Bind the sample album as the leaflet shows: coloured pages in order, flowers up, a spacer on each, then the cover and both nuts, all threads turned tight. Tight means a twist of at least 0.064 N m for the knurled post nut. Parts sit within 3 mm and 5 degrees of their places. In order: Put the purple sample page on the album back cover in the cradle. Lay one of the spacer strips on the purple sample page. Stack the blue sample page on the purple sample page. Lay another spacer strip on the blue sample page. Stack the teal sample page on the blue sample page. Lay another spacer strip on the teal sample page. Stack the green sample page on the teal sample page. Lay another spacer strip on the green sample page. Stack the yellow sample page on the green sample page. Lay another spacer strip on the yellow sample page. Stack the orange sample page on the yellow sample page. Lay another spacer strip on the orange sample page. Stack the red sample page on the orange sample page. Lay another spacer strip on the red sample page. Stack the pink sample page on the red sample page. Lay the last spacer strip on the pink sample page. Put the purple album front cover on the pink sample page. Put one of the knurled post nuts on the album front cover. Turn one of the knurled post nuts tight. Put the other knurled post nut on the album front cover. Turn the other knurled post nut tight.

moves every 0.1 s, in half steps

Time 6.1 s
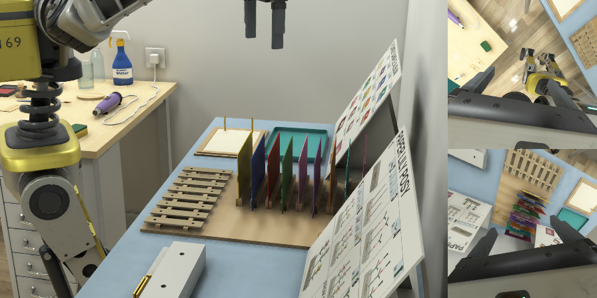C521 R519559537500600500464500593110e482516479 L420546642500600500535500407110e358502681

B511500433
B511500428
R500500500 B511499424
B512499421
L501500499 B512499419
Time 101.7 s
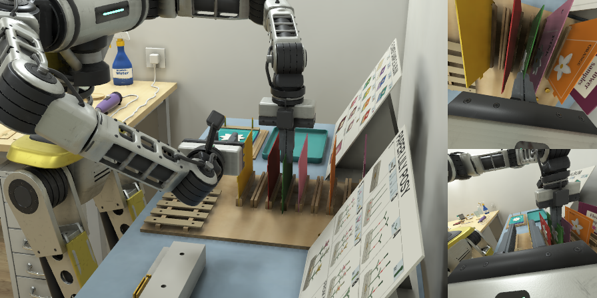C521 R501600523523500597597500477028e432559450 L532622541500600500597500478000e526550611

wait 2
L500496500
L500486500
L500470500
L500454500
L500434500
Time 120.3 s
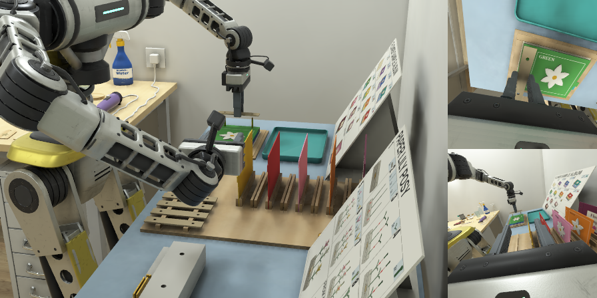C521 R501600523522500597597500478049e433558450 L509634656500600500478500402021e457546694

hold
hold
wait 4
L500504500
L501508499
L501512501e506508497
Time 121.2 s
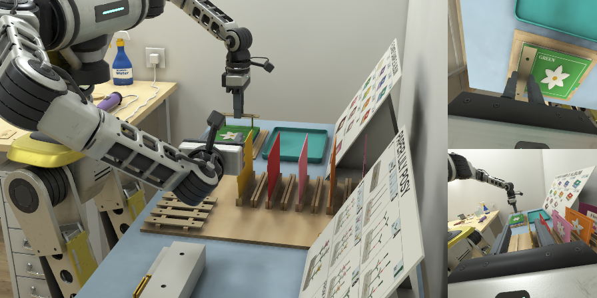C521 R501600523522500597597500478049e433558450 L509635656500600500478500403021e458546694

L501512501
L500510500
L500510500
L500508500
L500506500
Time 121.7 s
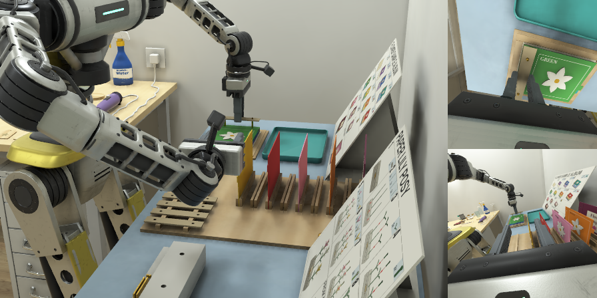C521 R501600523522500597597500478049e433558450 L509637656500600500478500402021e459546694

L500504500
hold
L500502500
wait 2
L500506500
L500514500
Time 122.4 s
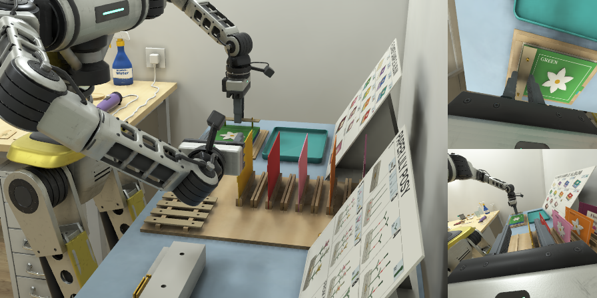C521 R501600523522500597597500478049e433558450 L509638656500600500478500402021e460546694

L500520500
L500520500
L500514500
hold
L500500500
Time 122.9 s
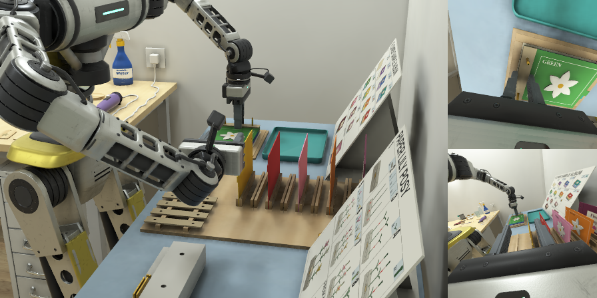C521 R501600523522500597597500478049e433558450 L509642656500600500478500402021e463547694

hold
R500500500500500500479 L500500500500500500510
L500500500500500500507
hold
hold
hold
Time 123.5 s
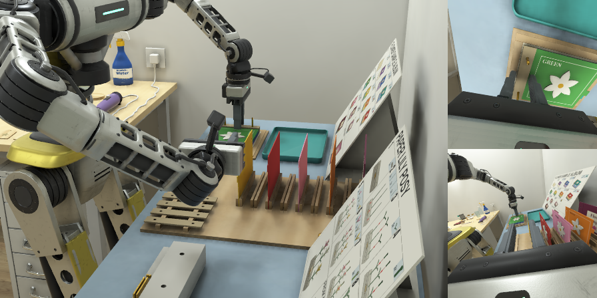C521 R501600523522500597597500478028e433558450 L509642656500600500478500402028e463547694

L500492500
L500482500
L499462499
L500442497
L504440479500488500500
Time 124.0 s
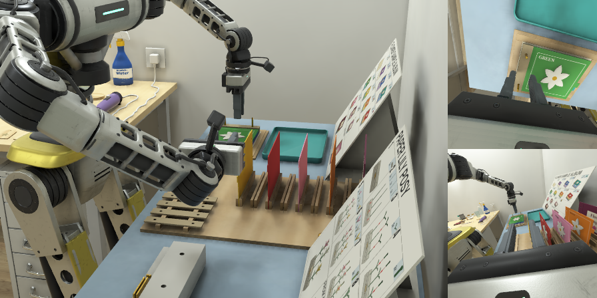C521 R501600523522500597597500478028e433558450 L509633656500600500479500402028e458545694

L509450449500472500500
L513460431500464500500
L514468427500462500500
L513470428500462500500
L512470427499460501500
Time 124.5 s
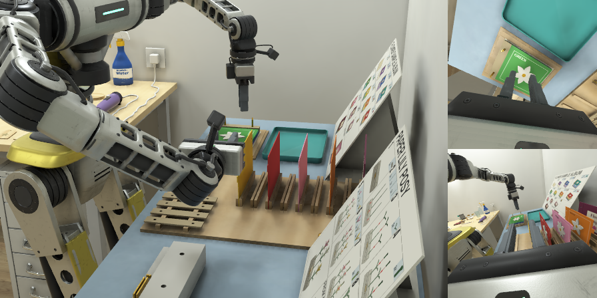C521 R501600523522500597597500478028e433558450 L512623637500600500512500401028e468547693

L512472424499460501500
L513472422500460500500
L509476421500462500500
L506478418500462500500
L503480412500460500500e591492450
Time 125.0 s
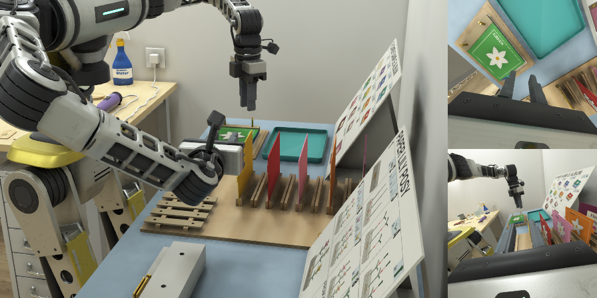C521 R501600523522500597597500478028e433558450 L514616616500600501546501411028e490547684

L502484408499460499500e592488437
L498488401499460499500e589488425
L495492398499460501500e587490411
L492494395499460501500
L492494395499460499500
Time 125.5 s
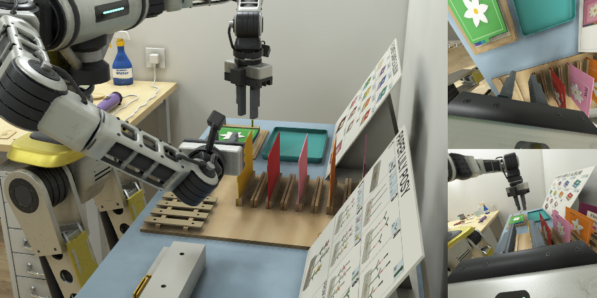C521 R501600523522500597597500478028e433558450 L513613589500600500575501434028e513544663

L491494394499462499500
L491494394499462499500
L492496395499460501500e539496394
L492494398499460501500
L492494407499466499500
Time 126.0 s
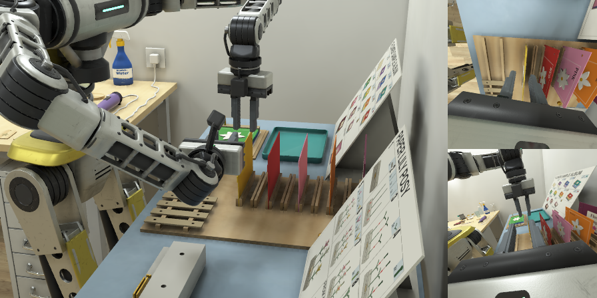C521 R501600523522500598598500478028e434557451 L511612562499600501593501464028e526544633

L492496421499472499500
L496496442499480499500
L499498465500486500500
L499500482
hold
